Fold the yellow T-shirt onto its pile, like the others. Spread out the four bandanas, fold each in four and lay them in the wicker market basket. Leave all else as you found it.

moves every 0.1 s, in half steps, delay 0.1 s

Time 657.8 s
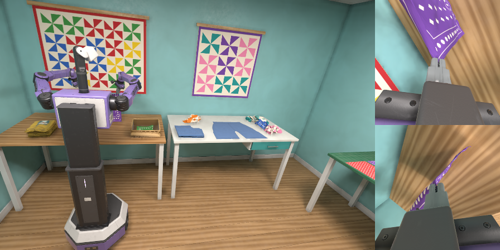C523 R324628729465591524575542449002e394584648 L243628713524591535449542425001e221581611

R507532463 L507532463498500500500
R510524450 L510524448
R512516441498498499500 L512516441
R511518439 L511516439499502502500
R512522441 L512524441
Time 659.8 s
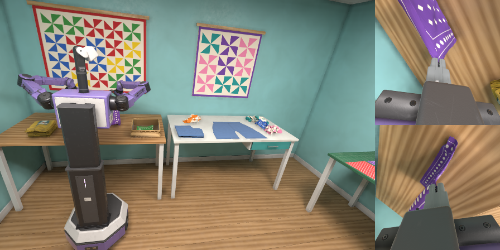C523 R329648703466591522576541449002e416586643 L248648688523591534448541425001e204584592

R511560446502502501500 L512560443501498498500
R510562444 L512562443
R510562444 L510562444
R509562444500500502500 L510562444
R510562444 L511562446
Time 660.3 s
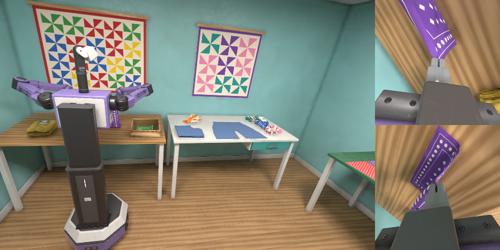C523 R331660693466591524575542449002e421589641 L250660677524591535450542425001e200588587

R510562444500500502500 L513562445502500500500
R510562444500500502500 L512560443
R510562442 L512560441
R510560442500500502500 L510560442
R510560444 L510562444
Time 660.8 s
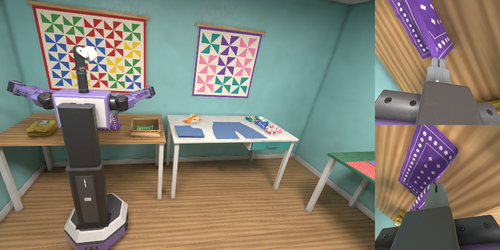C523 R333674680464590524575543449002e426594639 L253674665524590536450543425001e196593580

R510562444 L511562446
R511564446 L513564445
R511564446 L511564446
R511564448 L511564446
R511564446 L509564446
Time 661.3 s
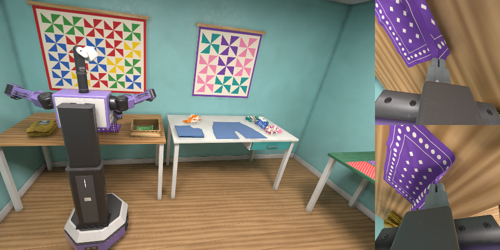C523 R336690667464590525574544449002e428601639 L255689651524590536450543425001e194600576

R511566446e506544499 L511564446
R510564444 L511564446
R510562444 L512562443
R510558442 L512558441
R511556439 L513556439
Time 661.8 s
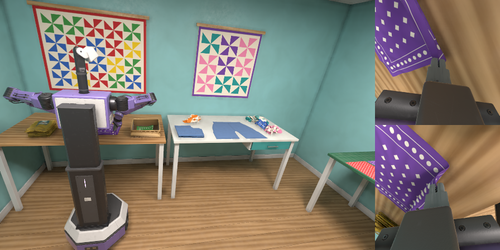C523 R338704655464590525574544449002e429610638 L258703639524590536450543425001e193606573

R512554435 L514552434
R513548431 L513546431502500500500
R513540431502500501500 L515540428
R512528435503500503500e517540477 L514530433503500497500
R512520441503500505500 L512520443503500497500
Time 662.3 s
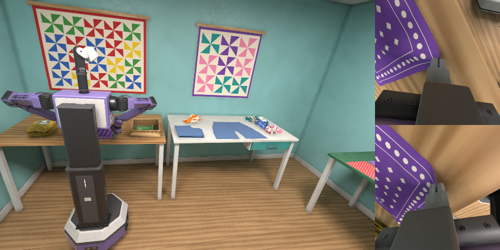C523 R340713641464590525574544450002e430617637 L261713626524590537450544425001e193611569

R509512454 L510512456503500497500
R506508466 L508508467
R503504481500500502500 L503506481
L502502491
hold
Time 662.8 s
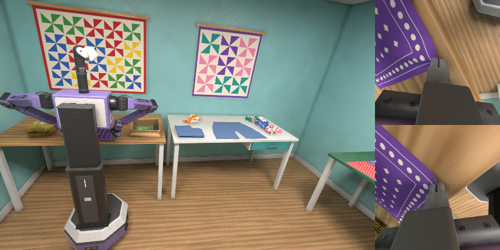C523 R342716633461588526573547450002e433622633 L262715617526589538451546426001e192613563

hold
hold
R499494502498500499500 L499494502498500499500
R500484506495502497500 L498486507496498499500
R497472511490504494500 L495474512492496500500
R498464517486508493500 L494466518485494500500
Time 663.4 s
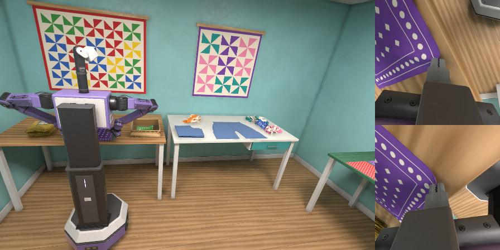C523 R342714633462589525573545449002e433621633 L262714618526589537452545425001e192612563

R496456526480512493500 L494456524481488497500
R496448532474516494500 L493450531474484494500
R493444537470520497500 L494446534471480493500
R493444537468522498500 L493444539469478491500
R493446537467526500500e504470499 L493444539468476488500
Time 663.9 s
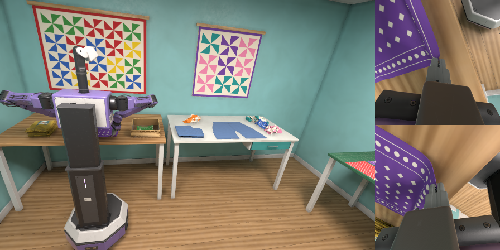C523 R341704640468594513568532434002e432612636 L261704624526594524462533414001e192609564

R493446537467526500500 L493444539467474486500
R493446539466528503500 L493446539469472485500
R493448539466528503500 L495448538469472485500
R493454537466530503500 L495454538469472485500
R492462535468530502500 L495462538469472485500
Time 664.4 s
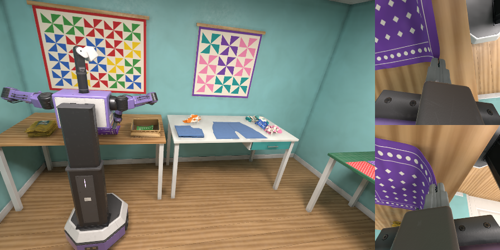C523 R339691649468594494550511414002e432605636 L259691633533594506485512402001e193603571

R494470534467528500500 L495472538468472488500
R496478532467526498500 L496478534468472488500
R495486528470522497500 L497486530473478490500
R495492522477518500500 L497492521478482493500
R499496511485510500500 L499496513
